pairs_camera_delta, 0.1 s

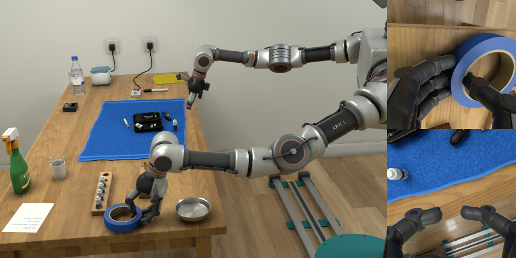R -15 -101 1887, -25 84 49, 20 -45 87, 21, tips 0 -20 129, 23 102 130, 0 18 131, -23 102 130. L -155 255 1262, -32 88 36, -94 -27 -20, 14, tips 0 22 144, 23 -4 145, 0 -10 147, -23 -5 145. Base. Camera 769, -3 -91 -41

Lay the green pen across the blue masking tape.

R: position x=+1 y=+0 z=+0 thumb thumb_x=+0 thumb_y=+0 thumb_z=-1 index index_x=+0 index_y=+1 index_z=+0 middle middle_x=+0 middle_y=+0 middle_z=+0 ring ring_x=+0 ring_y=+1 ring_z=+0 | L: position x=+1 y=-21 z=-9 rotation rx=+0.0 ry=-0.1 rz=+0.2 grip=-14 thumb thumb_x=+0 thumb_y=-11 thumb_z=-4 index index_x=+0 index_y=+4 index_z=-2 middle middle_x=+0 middle_y=+11 middle_z=-4 ring ring_x=+0 ring_y=+4 ring_z=-2 | base forward=+0 left=+0 turn_left=+0.0
